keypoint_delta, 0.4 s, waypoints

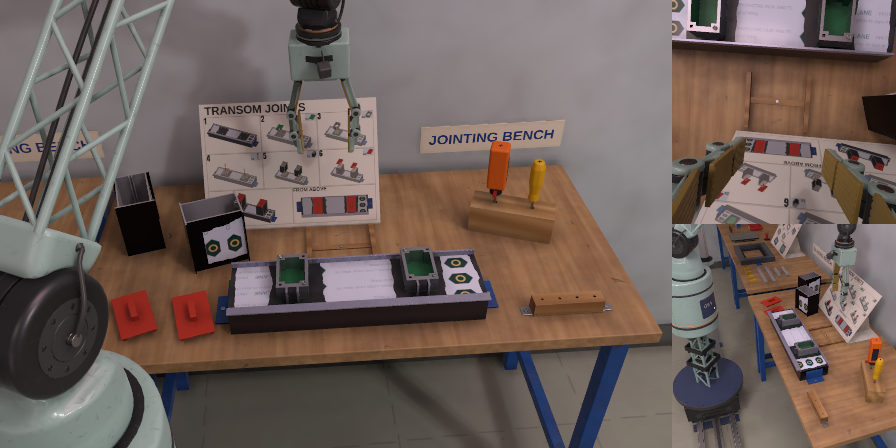R -43 742 1252, 2 100 1, -100 2 1, 97. Base. Camera 993, -2 61 79, 100 3 0

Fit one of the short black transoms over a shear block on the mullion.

R352512499496502511497499484 B500500500
